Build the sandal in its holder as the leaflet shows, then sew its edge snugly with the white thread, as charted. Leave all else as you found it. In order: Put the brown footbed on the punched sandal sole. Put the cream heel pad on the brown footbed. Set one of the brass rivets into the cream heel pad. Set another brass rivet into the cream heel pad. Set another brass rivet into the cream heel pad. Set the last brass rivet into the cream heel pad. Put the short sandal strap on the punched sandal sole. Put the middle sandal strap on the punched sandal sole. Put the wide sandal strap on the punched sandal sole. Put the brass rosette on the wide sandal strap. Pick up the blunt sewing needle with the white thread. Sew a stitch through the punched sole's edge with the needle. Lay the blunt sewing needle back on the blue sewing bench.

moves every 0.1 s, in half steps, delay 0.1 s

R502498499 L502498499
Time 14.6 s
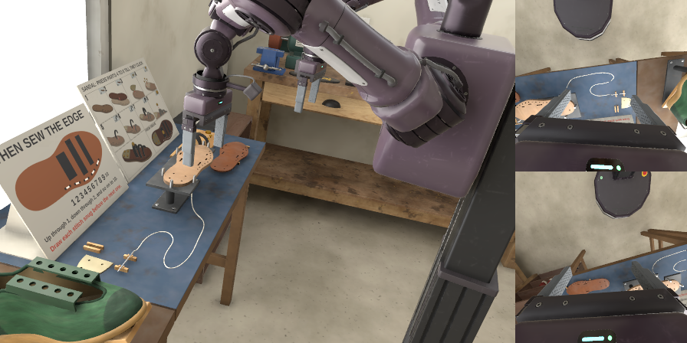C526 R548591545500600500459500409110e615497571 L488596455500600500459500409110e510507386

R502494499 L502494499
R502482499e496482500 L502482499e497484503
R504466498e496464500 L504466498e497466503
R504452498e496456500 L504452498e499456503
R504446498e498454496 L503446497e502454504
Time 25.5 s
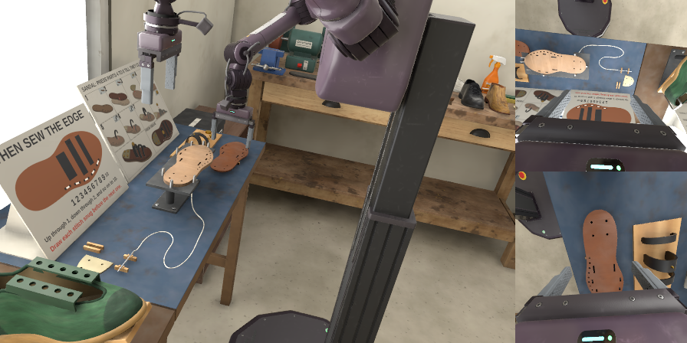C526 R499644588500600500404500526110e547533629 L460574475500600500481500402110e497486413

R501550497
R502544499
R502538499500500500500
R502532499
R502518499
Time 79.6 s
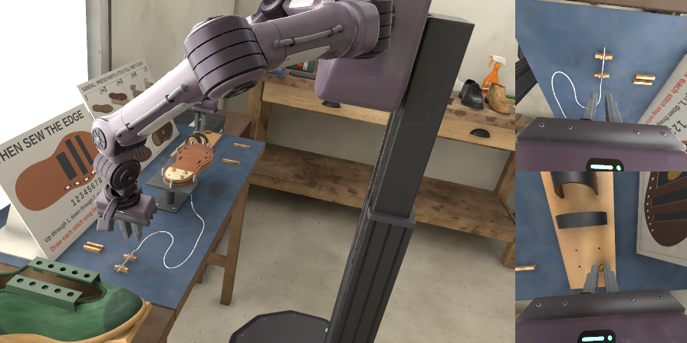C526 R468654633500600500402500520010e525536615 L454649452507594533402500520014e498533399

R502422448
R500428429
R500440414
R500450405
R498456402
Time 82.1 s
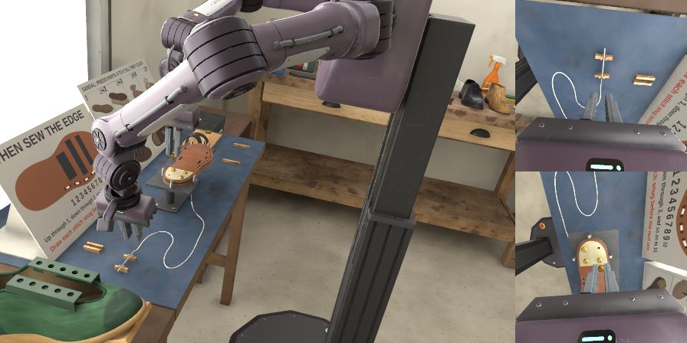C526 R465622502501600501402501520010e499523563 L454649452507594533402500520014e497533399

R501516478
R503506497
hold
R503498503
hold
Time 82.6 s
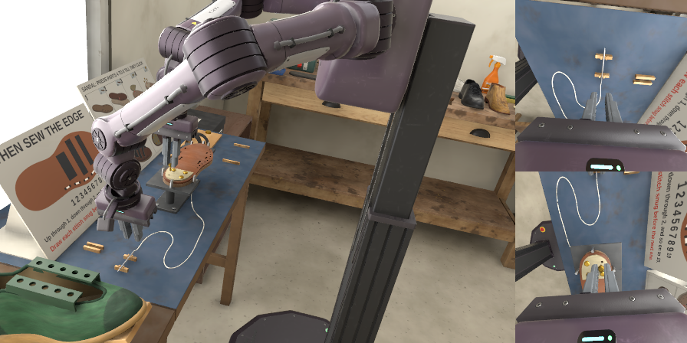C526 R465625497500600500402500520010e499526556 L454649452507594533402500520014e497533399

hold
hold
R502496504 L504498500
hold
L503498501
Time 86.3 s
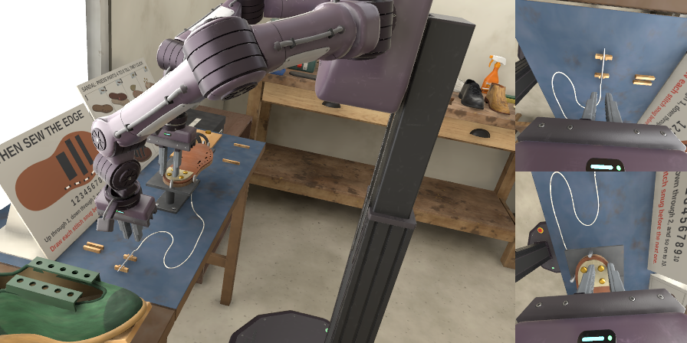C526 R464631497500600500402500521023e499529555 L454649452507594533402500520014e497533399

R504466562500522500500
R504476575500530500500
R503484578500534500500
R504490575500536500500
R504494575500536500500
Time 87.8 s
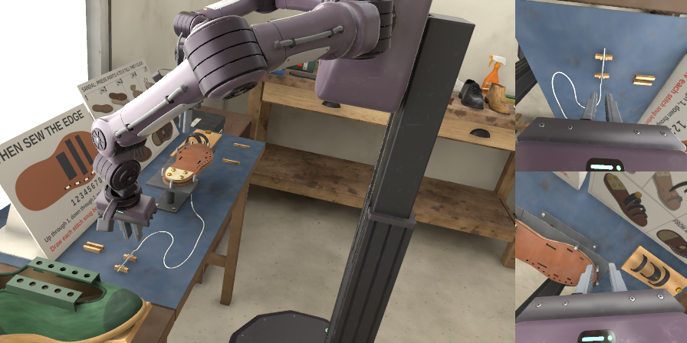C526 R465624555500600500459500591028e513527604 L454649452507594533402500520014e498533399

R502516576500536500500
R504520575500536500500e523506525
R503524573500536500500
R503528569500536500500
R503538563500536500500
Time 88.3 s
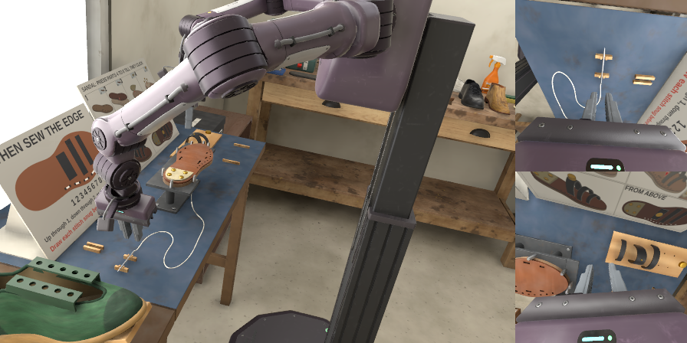C526 R465629576500600500492500600028e521529613 L454649452507594533402500520014e497532399

R502544556501534502500
R503548540501526502500
R502546523500518500500
R501528511
R502508504
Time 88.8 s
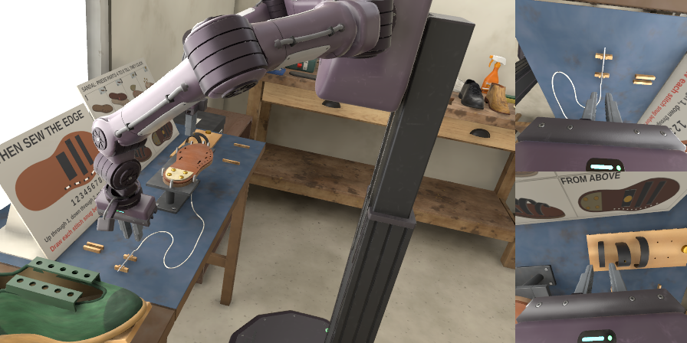C526 R465641588500600500520500598028e524535615 L454649452507594533402500520014e497533399

R503498501501500502500
R504498500
hold
hold
hold
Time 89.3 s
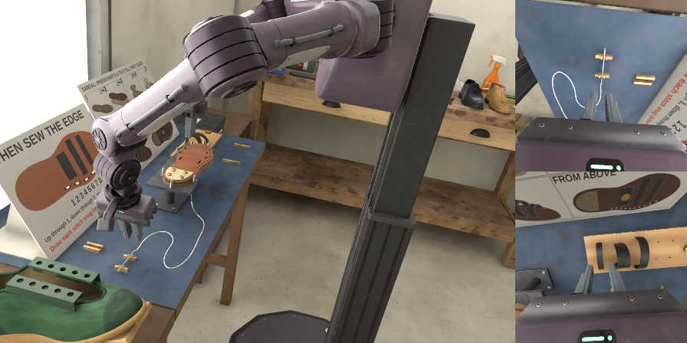C526 R465642589500600500521500598028e524536615 L454649452507594533402500520014e497533399

hold
R501500497
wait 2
R503498501
hold
R503508501
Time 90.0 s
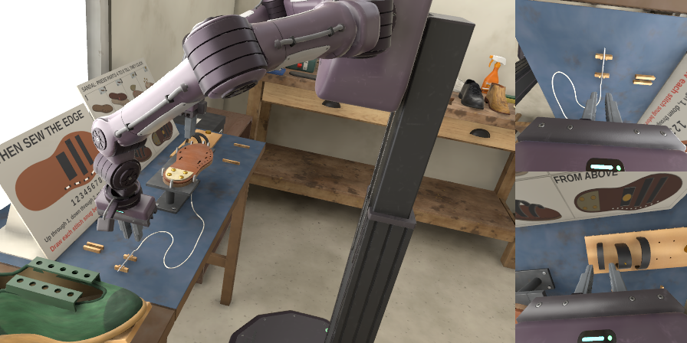C526 R465642589500600500521500598028e524536614 L454649452507594533402500520014e497533399

R503528501
R503536501
R500532500
R502526499
R503524501
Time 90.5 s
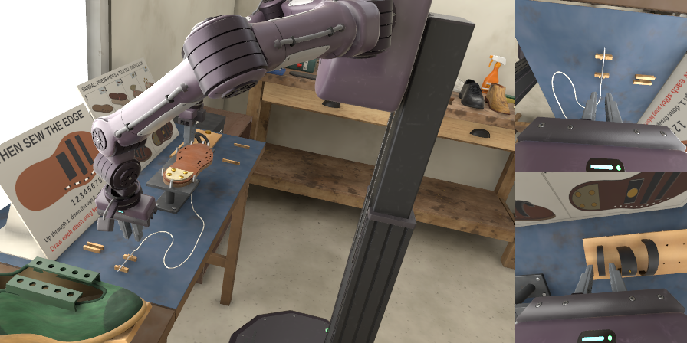C526 R464650588500600500521500598028e523539612 L454649452507594533402500520014e497533399

R503518501
hold
hold
R503498501500500500480
hold
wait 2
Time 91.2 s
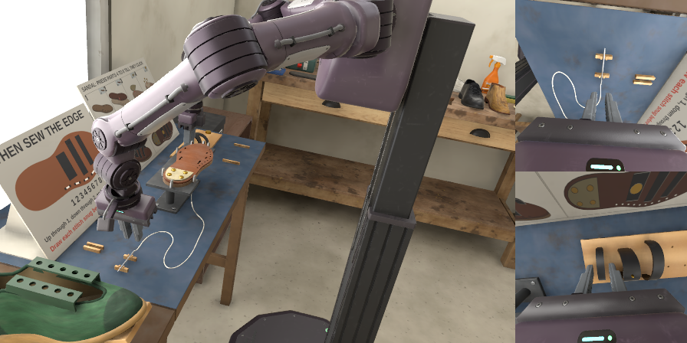C526 R464653589500600500521500598028e522541611 L454649452507594533402500520014e497533399

hold
hold
R503494501
R502478499
R503458497
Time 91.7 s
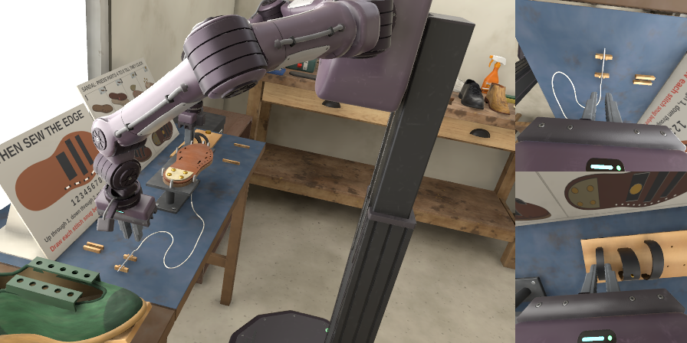C526 R465652589500600500521500598013e522541611 L454649452507594533402500520014e497533399

R505436491
R508422483
R512416468e501460511
R514420454e492462502
R516428440
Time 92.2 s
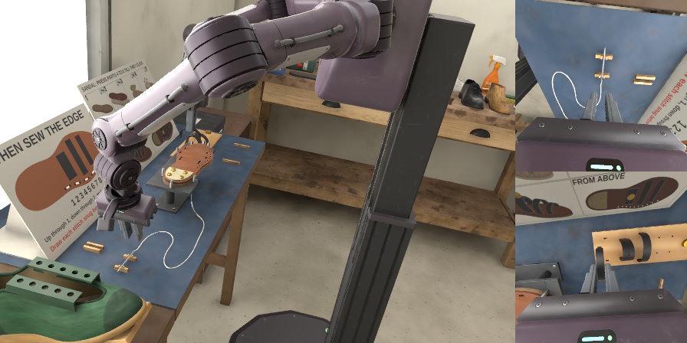C526 R466633583499600500521500598013e525533616 L454649452507594533402500520014e497533399

R518436430
R519446423e475476479
R521458417e466468469
R523468412e460464461
R522480410e457478456
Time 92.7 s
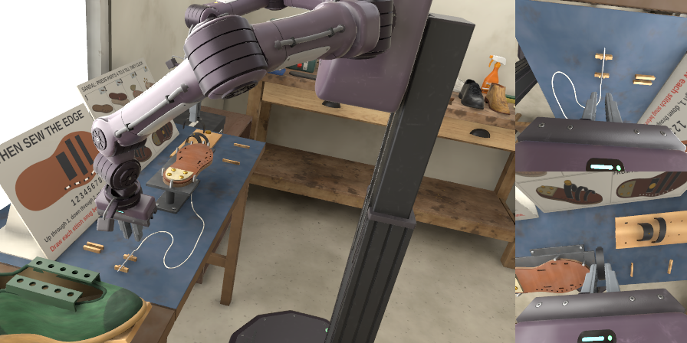C526 R470618562500600500521500598013e520524612 L454649452507594533402500520014e497533399

R521496413e463500453
R521512422e466516454
R517526441e473520460
R511530466
R507520486
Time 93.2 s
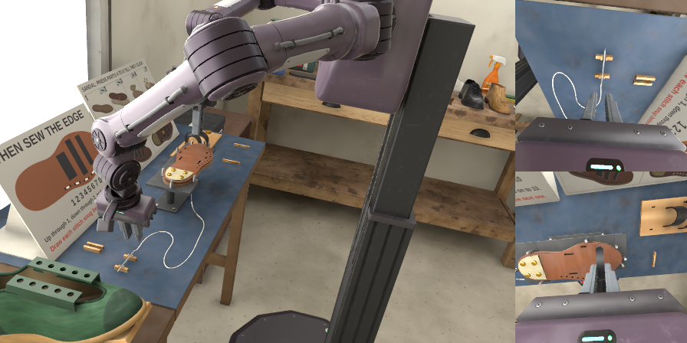C526 R475621542500600501521499598013e511524601 L454649452507594533402500520014e498533399

hold
hold
hold
hold
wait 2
R502498504
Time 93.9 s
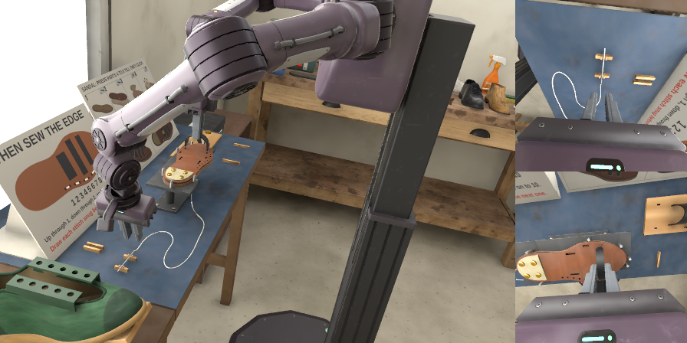C526 R475623541500600500521500598013e510526599 L454649452507594533402500520014e498533399

hold
hold
hold
R503502501
R502506504
R502508504
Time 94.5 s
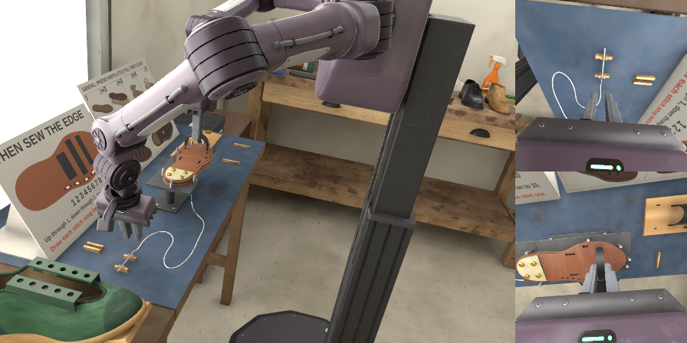C526 R475623541500600500521500598013e510526600 L454649452507594533402500520014e498533399

R502508504
R503510501
R503510501
R503510501
R503510501
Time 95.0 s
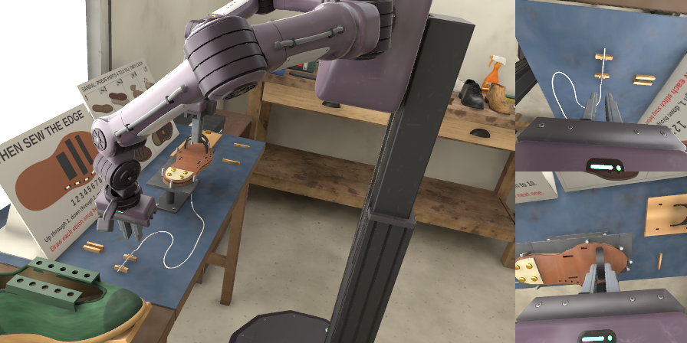C526 R475626541500600500521500598013e510527599 L454649452507594533402500520014e498533399

R503510501
R503510501
R503510503
R503514503
R503516503
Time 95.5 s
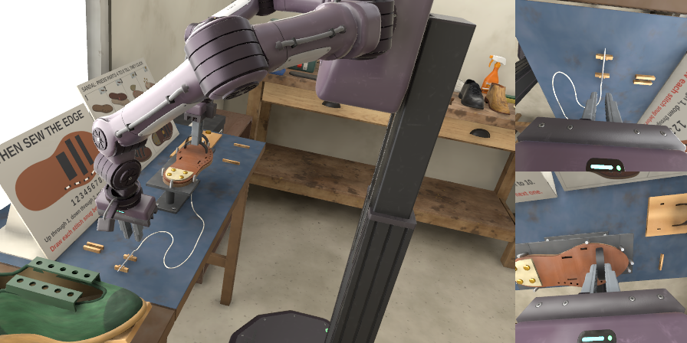C526 R475627541500600500521500598013e510528599 L454649452507594533402500520014e497533399

R502514504
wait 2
R503508503
R503502503500500500510
R503502503500500500509
hold
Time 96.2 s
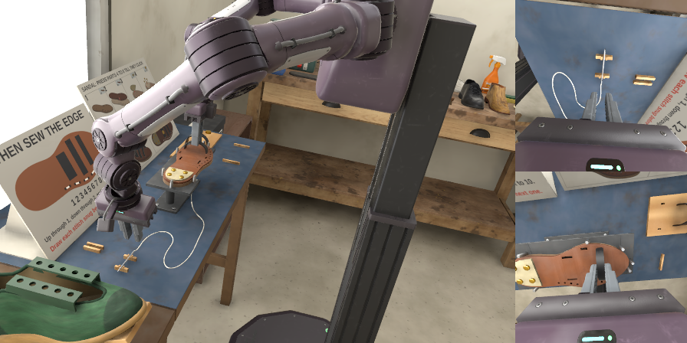C526 R475628541500600500521500598013e510528599 L454650452507594533402500520014e497533399

hold
hold
hold
R503494501
R503478507
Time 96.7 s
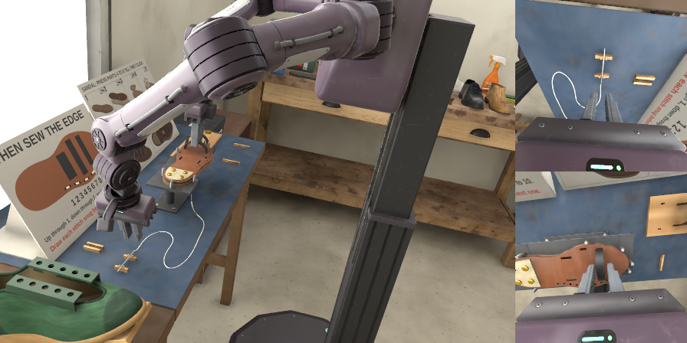C526 R475628541500600500521500598022e510529599 L454649452507594533402500520014e497533399

R500464520
R499468549
R497482579
R494498597
R495510604500500500506
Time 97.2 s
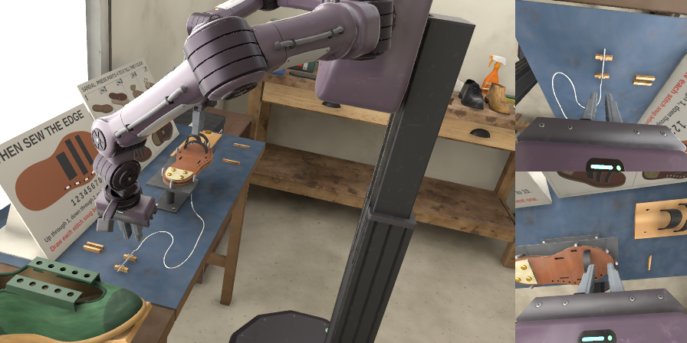C526 R474622551500600500521500598022e515524606 L454649452507594533402500520014e498533399

R495516604e536494539
R494520602500500500509
R493522600
R495526599
R493528600
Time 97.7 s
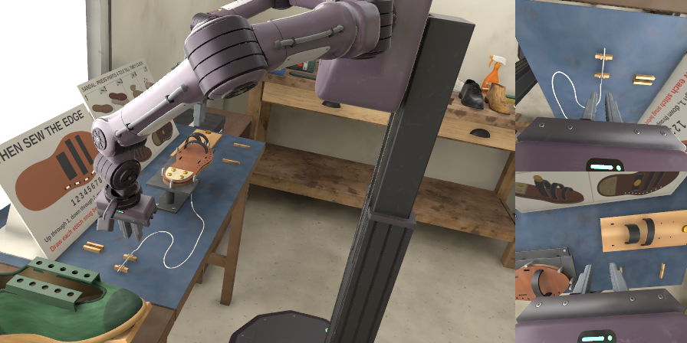C526 R472627579500600500521500598031e526524618 L454649452507594533402500520014e497533399

R494530602
R494532596
R497534588
R497534570
R498530547
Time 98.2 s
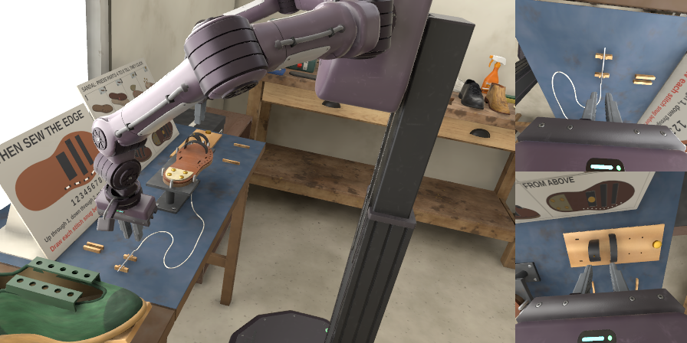C526 R470635606500600500521500598031e532527622 L454649452507594533402500520014e497533399

R499516522
hold
R504498498
hold
hold
